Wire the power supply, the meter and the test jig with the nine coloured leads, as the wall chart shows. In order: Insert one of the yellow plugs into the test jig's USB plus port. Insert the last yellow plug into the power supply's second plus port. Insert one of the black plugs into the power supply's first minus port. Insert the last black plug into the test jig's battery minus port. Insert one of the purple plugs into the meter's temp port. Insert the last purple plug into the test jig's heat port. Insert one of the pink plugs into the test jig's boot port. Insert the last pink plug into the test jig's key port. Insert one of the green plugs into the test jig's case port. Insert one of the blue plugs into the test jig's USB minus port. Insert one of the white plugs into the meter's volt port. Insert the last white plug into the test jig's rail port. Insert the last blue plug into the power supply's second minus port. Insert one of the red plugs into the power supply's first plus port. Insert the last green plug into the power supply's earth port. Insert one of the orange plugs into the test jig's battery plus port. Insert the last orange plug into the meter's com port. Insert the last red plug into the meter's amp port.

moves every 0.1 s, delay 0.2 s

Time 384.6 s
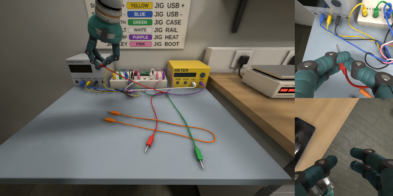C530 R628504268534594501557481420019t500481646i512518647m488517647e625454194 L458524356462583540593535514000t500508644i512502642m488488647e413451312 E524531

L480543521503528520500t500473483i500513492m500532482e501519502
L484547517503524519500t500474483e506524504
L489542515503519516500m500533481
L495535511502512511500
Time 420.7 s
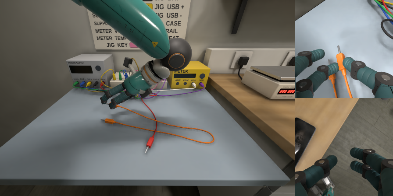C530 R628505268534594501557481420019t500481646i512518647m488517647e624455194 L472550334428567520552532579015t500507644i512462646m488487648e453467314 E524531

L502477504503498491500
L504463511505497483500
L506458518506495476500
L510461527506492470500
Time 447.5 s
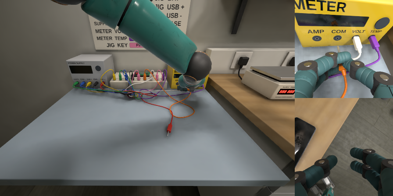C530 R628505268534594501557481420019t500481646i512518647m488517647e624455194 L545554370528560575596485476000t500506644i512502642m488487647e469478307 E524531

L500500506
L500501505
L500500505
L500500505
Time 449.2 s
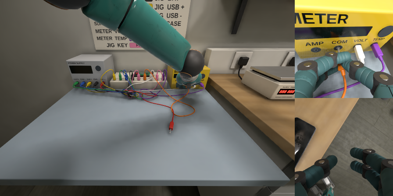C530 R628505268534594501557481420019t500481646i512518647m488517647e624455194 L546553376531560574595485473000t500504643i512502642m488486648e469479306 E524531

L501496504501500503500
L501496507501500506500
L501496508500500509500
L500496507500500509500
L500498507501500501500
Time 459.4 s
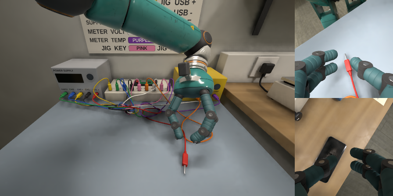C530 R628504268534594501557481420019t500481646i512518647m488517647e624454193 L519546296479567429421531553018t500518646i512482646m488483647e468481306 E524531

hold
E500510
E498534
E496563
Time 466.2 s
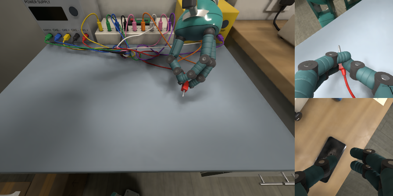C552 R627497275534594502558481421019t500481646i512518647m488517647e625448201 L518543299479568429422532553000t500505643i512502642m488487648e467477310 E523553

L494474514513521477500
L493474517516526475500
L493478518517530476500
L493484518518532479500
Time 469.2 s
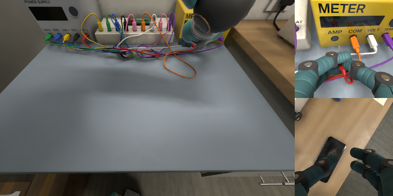C552 R627497275534594502558481421019t500481646i512518647m488517647e625448201 L536547347523561576597492477000t500506643i512502642m488487648e467462313 E523553

L496501504500501500500t500477487m500536478
L498500505
L500500505
L500500505
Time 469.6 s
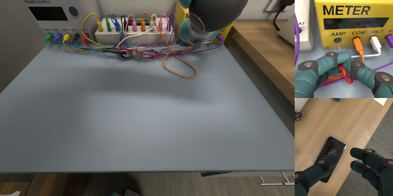C552 R627497275534594502558481421019t500481646i512518647m488517647e625448201 L535547348523561575597492477000t500506644i512502642m488487648e465462313 E523553

L500500505t500471480m500530484
L500500505
L500500505
L500500505e502498500
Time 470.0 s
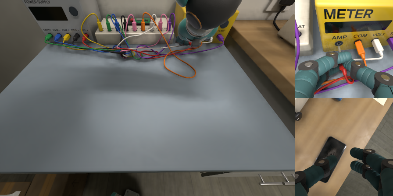C552 R627497275534594502558481421019t500481646i512518647m488517647e625448201 L535547350524561575597492476000t500506644i512503642m488487648e464462313 E523553

L500500505
L500500505
L499499505
hold
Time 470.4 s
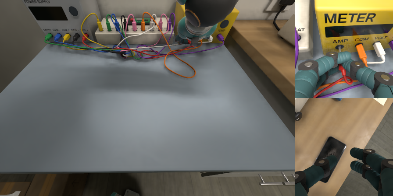C552 R627497275534594502558481421019t500481646i512518647m488517647e625448201 L535547352524562575597492476000t500505643i512503642m488486648e465462314 E523553

hold
L500500503
hold
L500500505500499502500
L501499507500499506500
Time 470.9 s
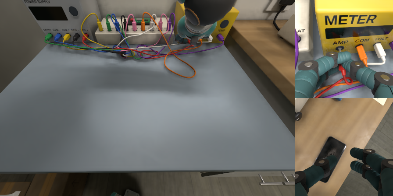C552 R627497275534594502558481421019t500481646i512518647m488517647e625448201 L535547353524562575597492476000t500505643i512503642m488486648e465461314 E523553

L501498508501500508500
L500498507501500509500
L499498506500500504500
L498500508501500493500
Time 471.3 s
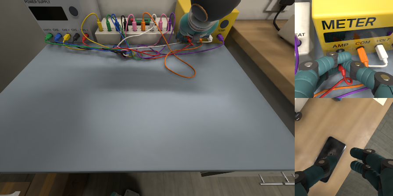C552 R627497275534594502558481421019t500481646i512518647m488517647e625448201 L535547354519563575597498477000t500505643i512503642m488486648e467461313 E523553

L497502509501500484500
L497503509501499481500
hold
L500500507501500504500t500474482
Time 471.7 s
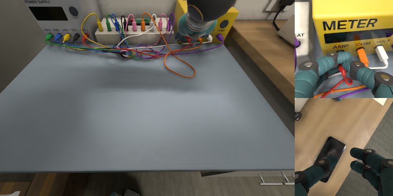C552 R627497275534594503558481421019t500481646i512518647m488517647e625448201 L535547355524562575597491476000t500505643i512503642m488486648e464462314 E523553

L501499507501500515500
L501498507501500519500
hold
L498499508501499496500
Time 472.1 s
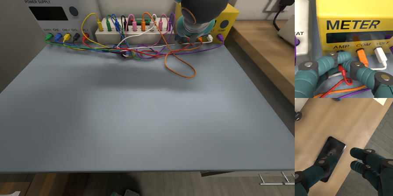C552 R627497275534594502558481421019t500481646i512518647m488517647e625448201 L535547355523562575597492476000t500505643i512503642m488486648e464462314 E523553

L497500508501499485500
L495500509502500481500
L497500508502500489500
L500500507501500504500
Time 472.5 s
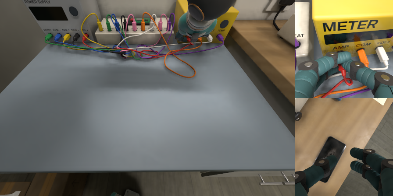C552 R627497275534594502558481421019t500481646i512518647m488517647e625448201 L535547355523562575597491477000t500505643i512503642m488486648e464462314 E523553

L502500507501500515500
L502499506501500518500
L501499506
L498500507501499496500
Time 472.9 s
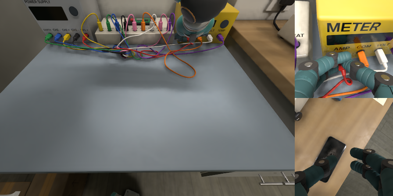C552 R627497275534594502558481421019t500481646i512518647m488517647e625448201 L535547356523562575597492476000t500505643i512503642m488486648e464462314 E523553

L497500507501499490500
L497500506501500493500
hold
hold
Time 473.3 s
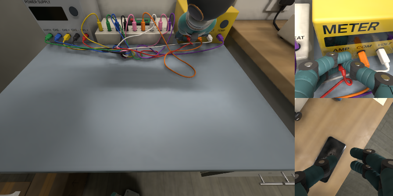C552 R627497275534594502558481421019t500481646i512518647m488517647e625448201 L535547356522562575597494477000t500505643i512503642m488487648e465462314 E523553

L499500503
L499500499
L499500499
hold
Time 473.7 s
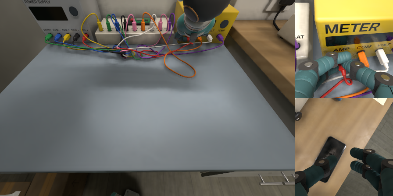C552 R627497275534594502558481421019t500481646i512518647m488517647e625448201 L535547356524562575597492476000t500505643i512503642m488486648e464462314 E523553

L499500500500500500500
hold
Lt500479488i500511494m500524489
Lt500493496i500504498m500509497
Lt500501500i500499500m500499500
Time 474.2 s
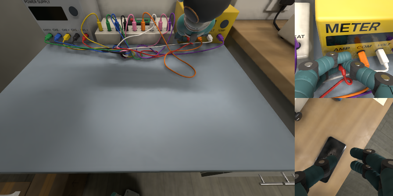C552 R627497275534594502558481421019t500481646i512518647m488517647e625448201 L535547356524561575597492477000t500505643i512503642m488486648e464462314 E523553

L500500500t500502500i500498500m500498500
Lt500502500i500497500m500497500
Lt500503500i500496500m500496500
Lt500507501i500487502m500496499
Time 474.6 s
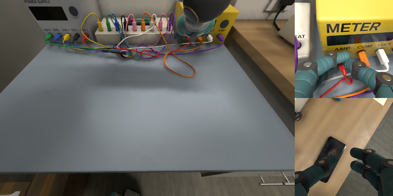C552 R627497275534594502558481421019t500481646i512518647m488517647e625448201 L534546356523561575597492477000t500508644i512501643m488485648e464462314 E523553

Lt500508501i500486503m500499498
Lt500506501i500488503
Lt500504501i500493502m500501499
Li500495502m500501500
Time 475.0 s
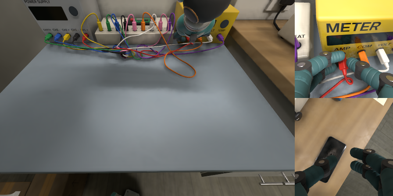C552 R627497275534594502558481421019t500481646i512518647m488517647e625448201 L534547356523561575597492477011t500514644i512491644m488481647e464462314 E523553

Li500495502
Li500495502
Li500494502
L499498500
L497491494i500493502
L495481488499501502500
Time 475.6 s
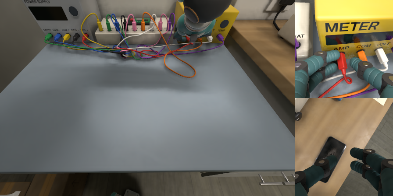C552 R627497275534594502558481421019t500481646i512518647m488517647e625448201 L535546355524561575597492476016t500518645i512486646m488483647e464462314 E523553

L494466484496506508500i500499500
L491455488493511514500i500502499e489447500
L488454497490516520500t500501500i500503499
L485460506487520524500
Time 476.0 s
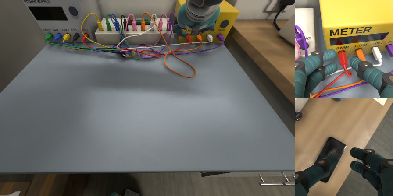C552 R627497275534594502558481421019t500481646i512518647m488517647e625448201 L532538351523564573596496473019t500518645i512480648m488483647e461454315 E523553

L485474510486522523500e488459493
L485485512487523520500e490475495
L484493513487523518500
L482496513487524516500
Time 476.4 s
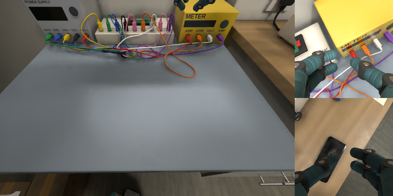C552 R627497275534594502558481421019t500481646i512518647m488517647e625448201 L526523352517581556583519448019t500518645i512482647m488483647e455432313 E523553

L481500513486525515500
L481503514485526515500e488523509
L482505513484528514500e491534510
L482509512484529512500e499537508
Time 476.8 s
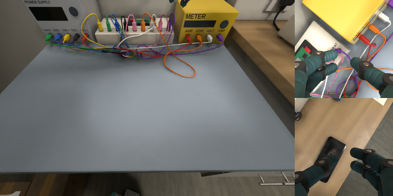C552 R627498275534594502558481421019t500481646i512518647m488517647e625448201 L518521357511593535555523420019t500519645i512482647m488483647e449432314 E523553

L485512511484527509500
L490514507487522506500
L495516503491516504500
L498511502495509502500
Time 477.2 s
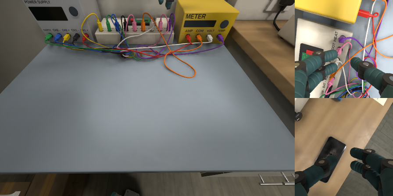C552 R627497275534594502558481421019t500481646i512518647m488517647e625448201 L512524362503600509516508402019t500519645i512482647m488483647e449446317 E523553

hold
hold
hold
L500500500
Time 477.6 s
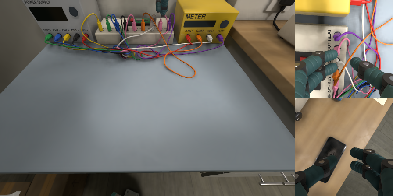C552 R627497275534594502558481421019t500481646i512518647m488517647e625448201 L510529363500600499501499400019t500519645i512482647m488483647e454453317 E523553

L500501500
L500503502
L500506503
L500508503
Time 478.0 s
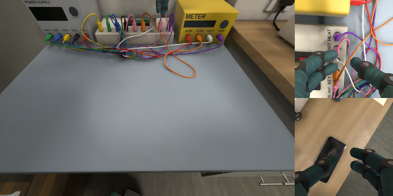C552 R627497275534594502558481421019t500481646i512518647m488517647e625448201 L510529363500600500501500400019t500519645i512482647m488483647e454453317 E523553

L500508503
L500508501
L500508500
L500507500
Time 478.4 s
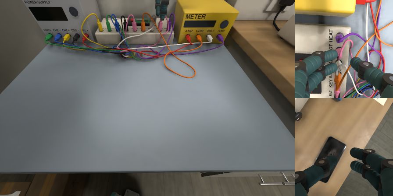C552 R627497275534594502558481421019t500481646i512518647m488517647e625448201 L510532364500600500501500400019t500519645i512482647m488483647e455456316 E523553

L500506500
L500504500
hold
hold
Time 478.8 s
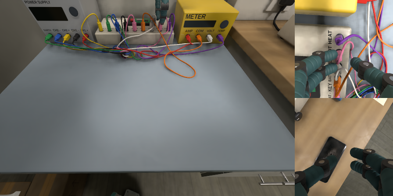C552 R627497275534594502558481421019t500481646i512518647m488517647e625448201 L510535364500600500501500400019t500519645i512482647m488483647e456457316 E523553

hold
hold
L500501500
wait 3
Lt500496500i500505500m500505500
L500499500501501500500
Lt500496500i500505500m500505500
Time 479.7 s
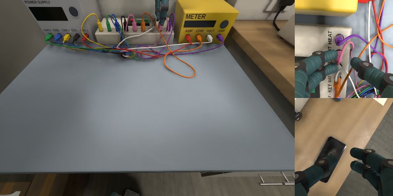C552 R627497275534594502558481421019t500481646i512518647m488517647e625448201 L510535364500600500501500400019t500519645i512482647m488483647e456458316 E523553

L499499500500500500500t500496500i500505500m500500499
Lt500496500i500505500m500500499
L500500500t500496500i500505500
Lt500496500i500505500
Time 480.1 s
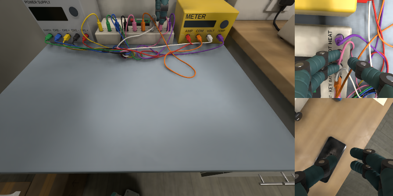C552 R627497275534594502558481421019t500481646i512518647m488517647e625448201 L510535364500600500500500400010t500514645i512488647m488486647e456457316 E523553

L500501500t500496500i500506500
L500502500t500496500i500506500
L500505500t500496500i500506499
L500507500t500496500
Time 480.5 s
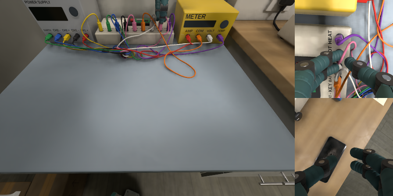C552 R627497275534594502558481421019t500481646i512518647m488517647e625448201 L510535364500600500500500400002t500509645i512494647m488486646e456457316 E523553

L500509499t500495500m500498501
L500510499t500497500i500501500
L500511498t500492496i500508497m500503500
L500513498t500480488i500518491m500513496
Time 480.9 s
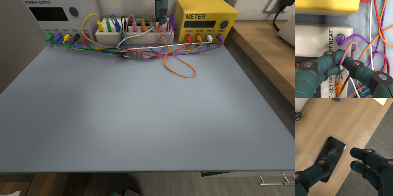C552 R627498275534594502558481421019t500481646i512518647m488517647e625448201 L510536365500600501500501400000t500505646i512497647m488488645e456458316 E523553

L500515498t500470478i500526484m500521491
L499515498499500501500t500470478i500526484m500519492
L498512502t500479485i500521487m500509497
Lt500485491i500514492m500503500
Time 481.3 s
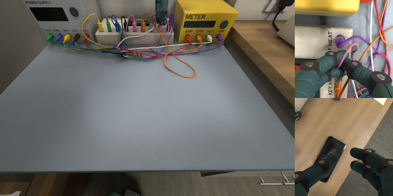C552 R627498275533594502558481421019t500481646i512518647m488517647e625448202 L510538364500600500500500400000t500499642i512501646m488498640e457460316 E523553

Lt500489495i500510495m500500501
Lt500493497i500507497m500498502
Lt500496499i500504499m500495503
Lt500499501i500502500m500493504
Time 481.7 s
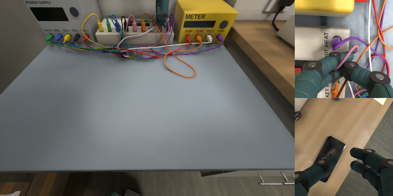C552 R627498275534594502558481421019t500481646i512518647m488517647e625448202 L511539364500600501500501400000t500496640i512506643m488500640e457460317 E523553

L498510503t500502503i500499501m500491505
L498511502t500500501m500491504
L499510501t500498500i500501500m500492504
Lm500493504
